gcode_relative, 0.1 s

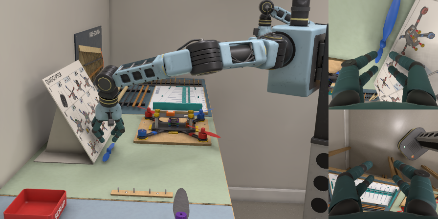R 325 -422 255, 0 0 -100, -70 71 0, 42, tips 19 -29 131, 19 29 131, -19 29 131, -19 -29 131. L 510 512 58, 24 -25 -94, 71 70 0, 23, tips 18 19 131, 19 -19 131, -19 -19 131, -19 19 131. Base. Camera -367 1554 509, 51 -82 -26, -84 -54 2

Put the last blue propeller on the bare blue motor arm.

T2 G91 G1 X0.4 Y-1.5 Z-0.7 A0.0 B0.0 C0.0 S22.8
